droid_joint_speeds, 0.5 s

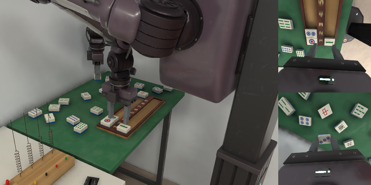R joints 90 11 -114 50 -71 15 81, 619 -138 64, 1 0 -100, -76 64 -1, 39. L joints 105 17 -126 126 -56 -6 110, 303 66 63, 0 0 -100, -99 -13 0, 52. Torso joints 741. Base. Camera -237 686 568, 53 -72 -44, -78 -62 6

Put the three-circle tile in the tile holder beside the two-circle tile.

[0.11, 0.24, 0.07, 1.22, 0.05, -0.36, 0.10, 0.73, -0.01, 0.38, -0.04, -0.51, -0.05, 0.26, -1.30, 0.53, 0.004, 0.000, 0.000, 0.000]
